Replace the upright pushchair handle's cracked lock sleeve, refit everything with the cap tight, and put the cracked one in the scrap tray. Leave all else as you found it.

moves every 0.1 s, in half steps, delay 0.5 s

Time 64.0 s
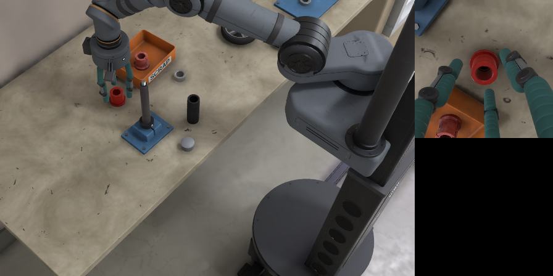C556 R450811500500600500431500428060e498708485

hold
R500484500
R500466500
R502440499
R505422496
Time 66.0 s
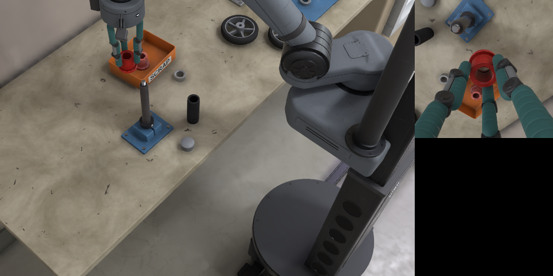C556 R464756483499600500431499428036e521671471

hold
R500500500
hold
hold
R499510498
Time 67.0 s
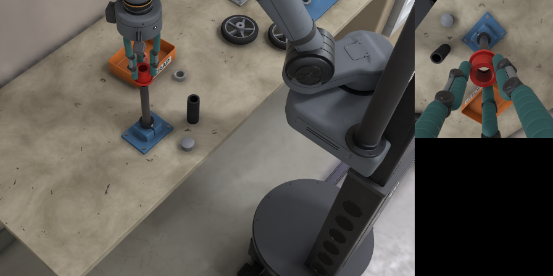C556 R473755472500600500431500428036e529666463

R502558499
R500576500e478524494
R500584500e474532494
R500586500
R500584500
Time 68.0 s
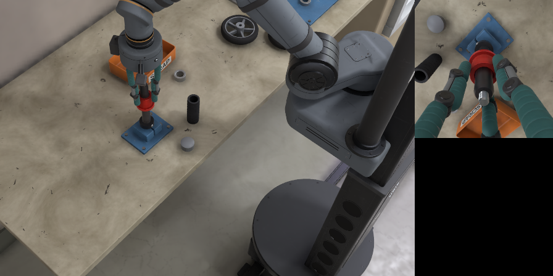C556 R473784472501600500431501428036e518677463

R500508500
hold
hold
R500500500
hold
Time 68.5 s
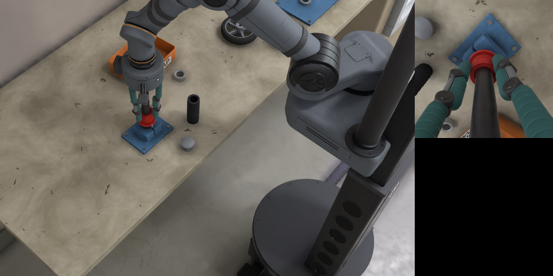C556 R473797472500600500431500428036e514682464

hold
hold
R500502500500500500518
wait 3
R500500500
hold
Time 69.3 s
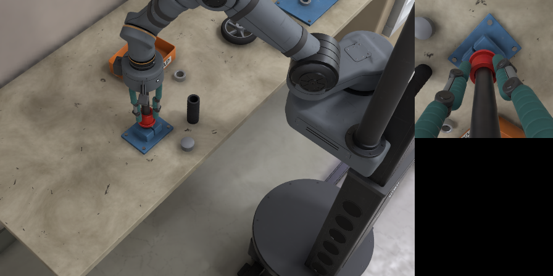C556 R473797472500600500431500428036e513682464

R500494500
R500480500
R500458500
R500432500
R500412500
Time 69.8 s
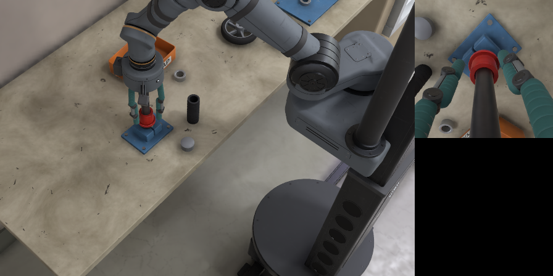C556 R473798472500600500431500428054e513682464

R500400500
R500396500500500500504
R498396501
R505408514
R518442549500504497500
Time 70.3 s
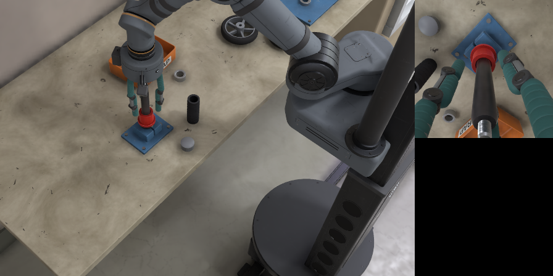C556 R473783472500600500431500428054e519675463

R529480578499506498500
R536518590499508498500
R536542590499508498500
R534556584502508499500
R532562578502508499500
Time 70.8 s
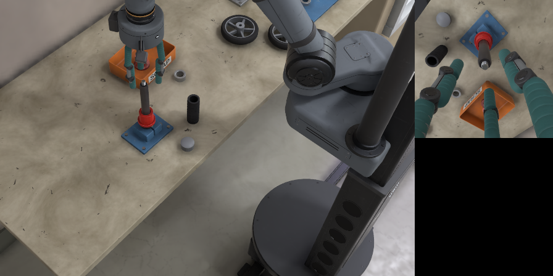C556 R474760474499600500431500428058e528667463

R533566575500508500500
R532570574500508500500
R528574569501508502500e483532547
R524578564503508500500
R524582557503508500500
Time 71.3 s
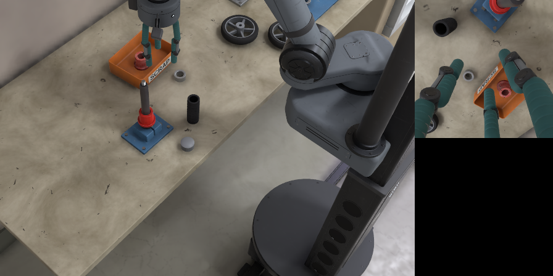C556 R484768497500600500426500433058e530666475

R522586551500508500500
R517586540500506500500
R509574526501504502500
R505554511503504500500
R502532503
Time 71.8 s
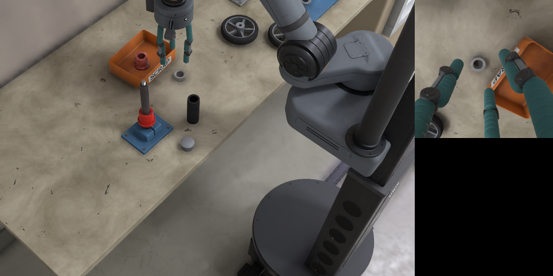C556 R491789515500600500421500439058e526673490

hold
R498502501
hold
R500500500
R500504500
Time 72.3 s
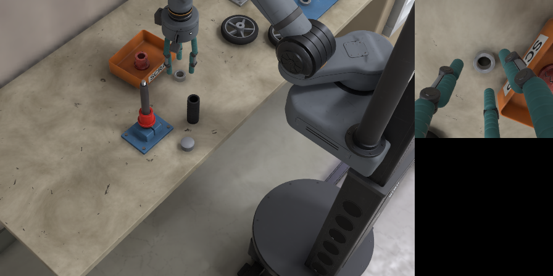C556 R495808523501600500418500443058e519686502

R499512498
R499522498
R499532498
R499534498
R499526498
R500516500501500502465
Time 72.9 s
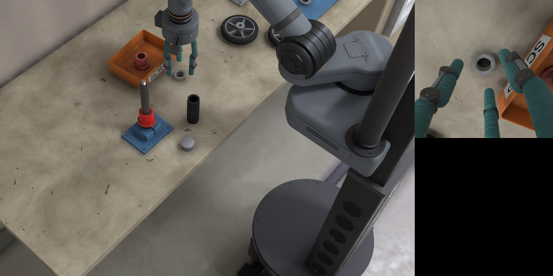C556 R495810523500600500418500443058e519687502

R500508500
hold
hold
hold
hold
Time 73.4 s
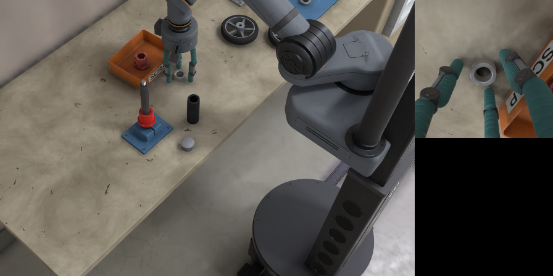C556 R494817523500600500418500443057e516693504

hold
hold
R500482500
R499462496
R494438482499496498500
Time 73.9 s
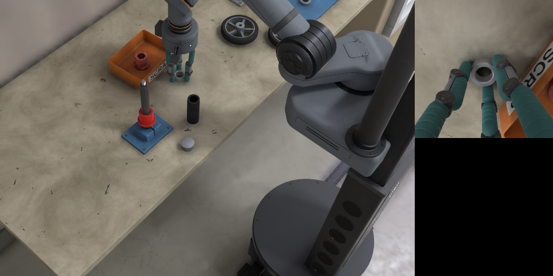C556 R494817523500600500418500443035e516693504

R485420466499494498500
R479410451499494498500
R476408441500494500500
R474410437500492500500
R473412436499492498500
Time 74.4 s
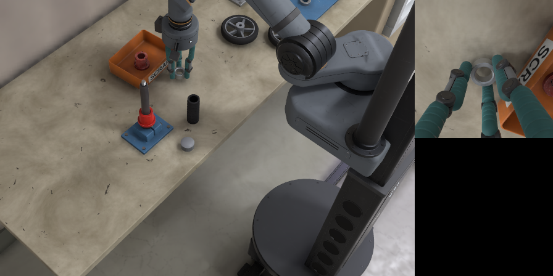C556 R494812522500600500418500443034e517690503

R472414434499492498500
R472416431497490500500
R471418427497490500500
R469420424499492498500
R468424422500492500500
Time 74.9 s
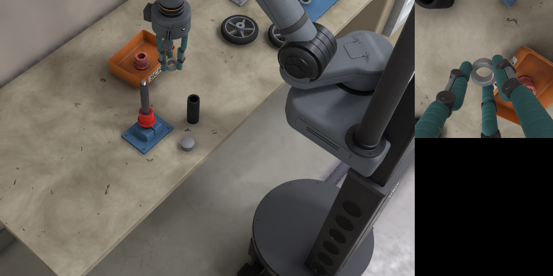C556 R488785506500600501422500437034e525672484

R465432419500492500500
R467452420499494498500
R468476426499496498500
R479506454498496501500
R491524481
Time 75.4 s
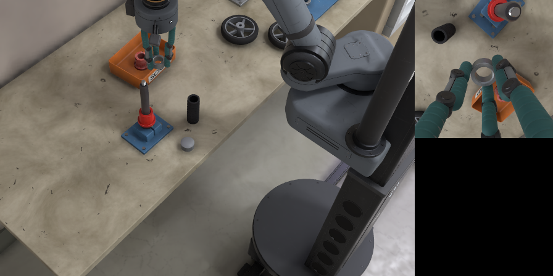C556 R481765489500600500427500431034e530666473

R500520497
Re498506494
R500500500
hold
hold
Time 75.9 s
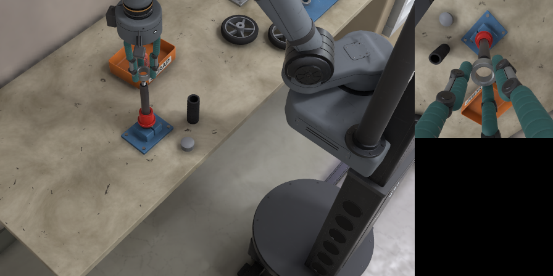C556 R474759472500600500431500428034e528666464

R498510501
R499522498
R498526497
R499526498
R501532502
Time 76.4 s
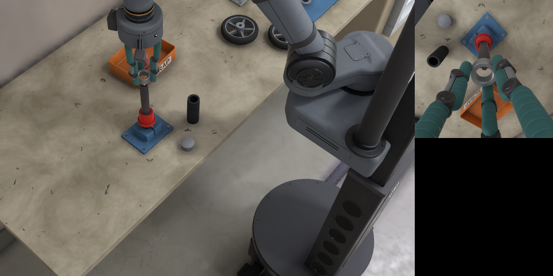C556 R474760472500600500431500428034e528667463

R501540502
R502560499
R499574498
R500582500
R500576500
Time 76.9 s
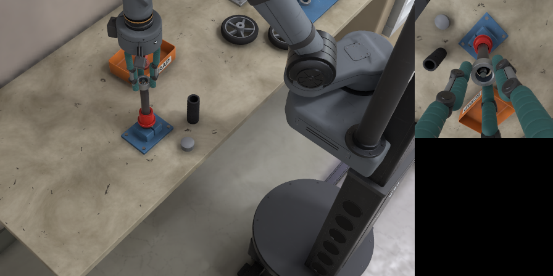C556 R473767472500600500431500428034e526669463

R500560500
R500540500
R502524499
R500514500
R500506500
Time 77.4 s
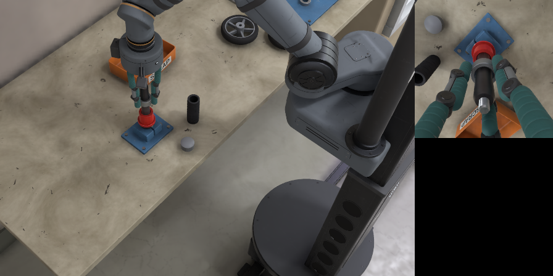C556 R473784472500600500431500428034e520674463

R500504500
hold
hold
R500500500
hold
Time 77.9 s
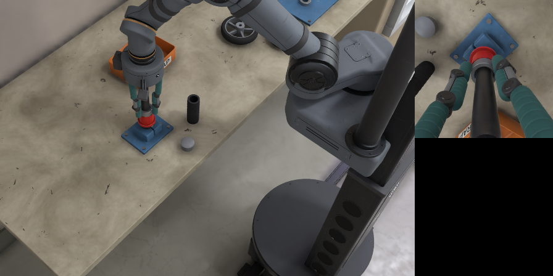C556 R473793472500600500431500428034e515679464

hold
hold
R500502500500500500518
hold
hold
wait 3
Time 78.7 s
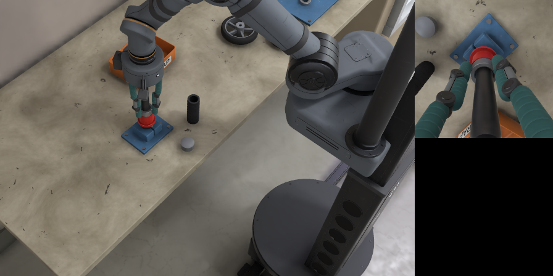C556 R473793472500600500431500428035e515679464

R500494500
R500478500
R500454500
R500426500
R500406500
R500394500
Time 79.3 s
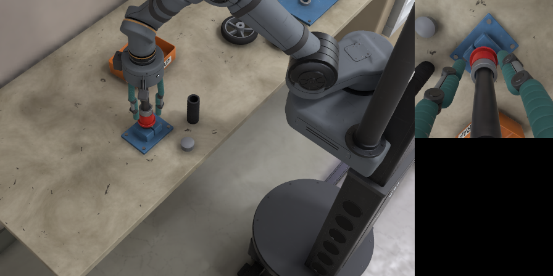C556 R473793472500600500431500428052e516679464

R508396504498498501524
R525414514491496509500
R547444523486492518500
R566490533482490523500
R575528535483488527500
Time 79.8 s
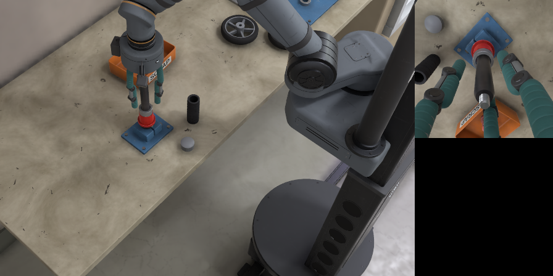C556 R473778472499600500431499428052e522672463

R569544534481488529500
R564546530483490527500
R557544528486490525500e516500545
R554544523488490524500e501510552
R550546518488490524500e494522569
